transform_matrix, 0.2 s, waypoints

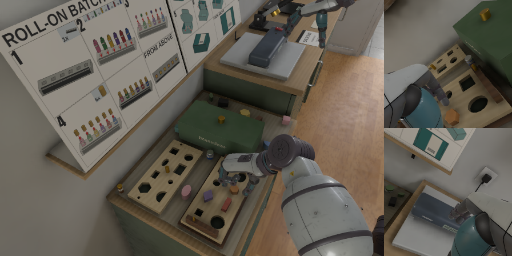R 631 -346 283, 4 0 -100, 100 -2 4, 119, tips 21 -14 152, 30 130 154, 6 130 155. L 555 254 58, 1 11 -99, -98 -20 -3, 32, tips 21 -20 153, 22 -89 155, 9 -56 88. Camera 357 695 783, 45 -55 -70, -79 -62 -2
right matrix: 0.015 0.999 0.035 0.631 1.000 -0.015 0.002 -0.346 0.002 0.035 -0.999 0.283; gripper: 0.119; thumb: 0.021 -0.014 0.152; index: 0.030 0.130 0.154; middle: 0.006 0.130 0.155
left matrix: 0.203 -0.979 0.007 0.555 -0.973 -0.201 0.115 0.254 -0.111 -0.030 -0.993 0.058; gripper: 0.032; thumb: 0.021 -0.020 0.153; index: 0.022 -0.089 0.155; middle: 0.009 -0.056 0.088

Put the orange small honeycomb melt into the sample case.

right matrix: 0.015 0.999 0.036 0.631 1.000 -0.015 0.002 -0.346 0.002 0.036 -0.999 0.283
left matrix: 0.187 -0.982 0.019 0.564 -0.978 -0.184 0.098 0.251 -0.092 -0.037 -0.995 0.077; gripper: 0.034; thumb: 0.022 -0.020 0.153; index: 0.022 -0.091 0.155; middle: 0.009 -0.055 0.090
